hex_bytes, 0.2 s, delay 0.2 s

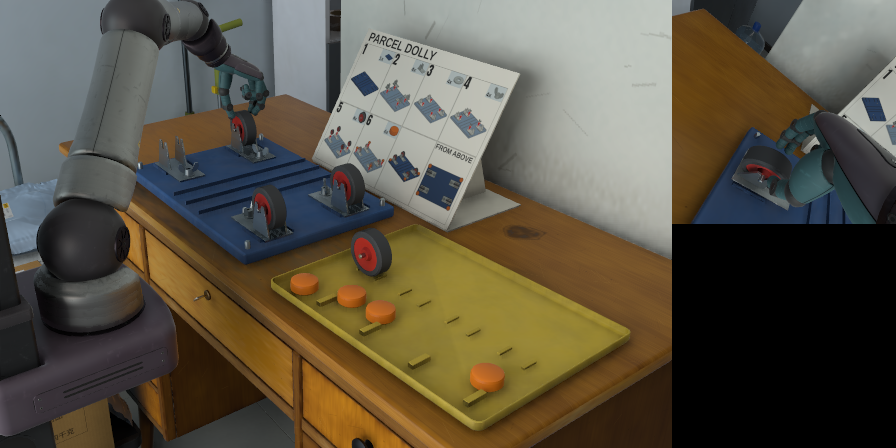R -196 552 1658, 1 100 0, 81 -1 59, 36, tips 15 21 124, 24 72 125, 7 72 125, -10 40 64, -21 39 58. Base. Camera 661, 0 44 90, 100 0 0

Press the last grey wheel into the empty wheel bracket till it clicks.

5BC7A17AE8008008009688017F280080080D80080080C800800800800800800800800800800
